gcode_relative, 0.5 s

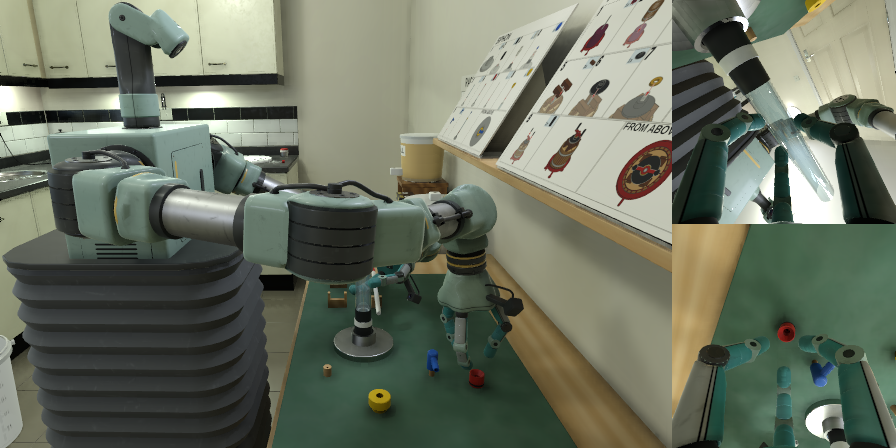R 603 -154 917, 12 0 -99, -99 0 -12, 39, tips 0 -27 147, 24 14 147, -24 14 147. L 428 -42 1000, -59 -81 -4, 81 -59 -2, 43, tips 0 22 148, 24 -20 148, -29 -21 148. Base. Camera 407 -809 1324, -4 96 -27, 100 3 -2

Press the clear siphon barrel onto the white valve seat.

T1 G91 G1 X4.9 Y-7.1 Z-24.7 A0.0 B0.0 C0.0 S36.9
T1 M100 (thumb) 0.0 -0.2 0.0
T1 M100 (index) -0.1 -0.6 0.0
T1 M100 (middle) 0.3 -0.4 0.0
T2 G91 G1 X0.3 Y0.1 Z0.3 A0.0 B0.0 C0.0 S71.6
T2 M100 (thumb) 0.0 20.8 -0.3
T2 M100 (index) 11.6 -4.4 -1.0
T2 M100 (middle) -11.4 -3.5 -1.0
